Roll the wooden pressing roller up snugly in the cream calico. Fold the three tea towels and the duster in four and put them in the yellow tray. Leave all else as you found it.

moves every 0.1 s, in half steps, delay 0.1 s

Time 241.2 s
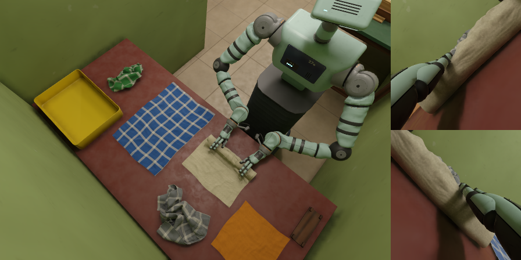C566 R539795360469589467439454435024t546587562i522620581m504627588e541752459 L574795328468589467561546565025t547412562i523378580m504371585e670746334

R515502514 L515498514
R515500514 L513498516
R513498516 L513498516
R513500516 L515500516
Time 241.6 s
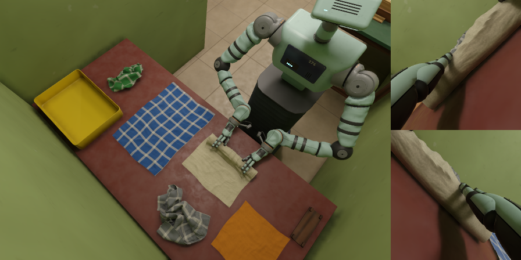C566 R542796364469589467439454435024t546587562i522620581m504628587e543754463 L577795331468589467561546565025t547412562i523378580m504371585e673748336

R515500516m499502497 L515500516
R515500516m499502497 L515498514
R513500514502500500500m500502497 L515498514
R513500514m500502497 L513498516
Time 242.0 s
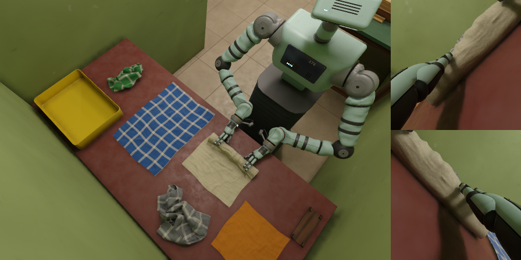C566 R545796367469589466439454435025t546587562i522620581m503630585e544755465 L580796334468589467561546565025t547412562i523378580m504371585e676749337

R513500516m500501497 L513500516
R515502516m500501497 L515500516i500501501
R515502516i501499502m500500497 L515498514
R513500516 L513498514i500502502
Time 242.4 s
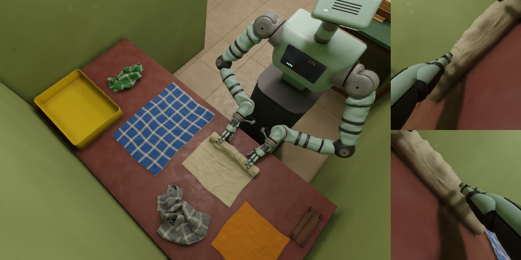C566 R548796370468589467439454435027t546587562i522622579m503631583e546756467 L583796337468589467561546565026t547412562i522377579m504371585e678751338

R510500512m500500499 L513500514i500504503
R510500510i500497505m500498503 L512500512i500504504m500501501
R507500507i500496505m500500502 L507500507i500504505m500501502
R503500504m500498503 Li500504505
